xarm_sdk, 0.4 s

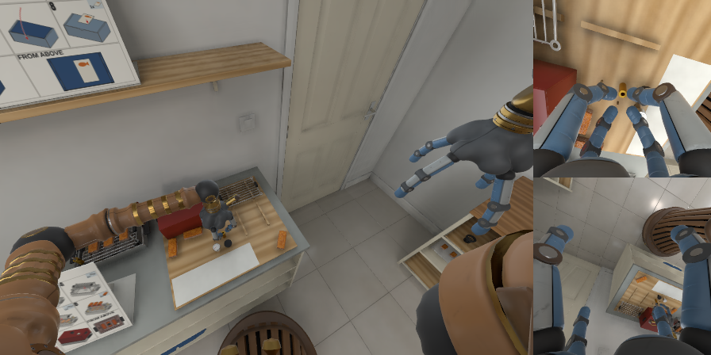R 355 -481 529, 0 0 -100, 0 100 0, 195, tips 0 -110 179, 109 0 179, 0 109 179, -109 0 179. L 546 142 86, 0 0 -100, -18 -98 0, 30, tips 0 25 179, 25 0 179, 0 -25 179, -25 0 179. Base. Camera 113 -12 906, 66 -8 -75, -12 -99 0
right.set_servo_cartesian([355.4, -481.3, 528.8, -180.0, 0.2, -180.0])
right.set_gripper_position(850)
right.move_thumb(0.0, -109.6, 178.9)
right.move_index(109.4, 0.0, 179.0)
right.move_middle(0.0, 109.4, 179.0)
right.move_ring(-109.4, 0.0, 179.0)
left.set_servo_cartesian([546.0, 142.1, 85.7, 180.0, 0.1, -10.2])
left.set_gripper_position(130)
left.move_thumb(0.0, 24.9, 179.0)
left.move_index(25.1, 0.0, 178.7)
left.move_middle(-0.1, -24.5, 178.6)
left.move_ring(-24.9, -0.4, 178.6)
base.move(0.0, 0.0, 0.0)

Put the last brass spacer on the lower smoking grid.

right.set_servo_cartesian([355.4, -481.4, 528.8, -180.0, 0.1, -180.0])
left.set_servo_cartesian([544.8, 141.6, 63.4, 180.1, -0.1, -7.6])
left.set_gripper_position(129)
left.move_thumb(0.0, 24.5, 178.2)
left.move_index(24.5, 0.0, 178.5)
left.move_middle(-0.1, -24.4, 178.4)
left.move_ring(-24.7, -0.4, 178.3)
base.move(0.1, -0.1, 0.0)
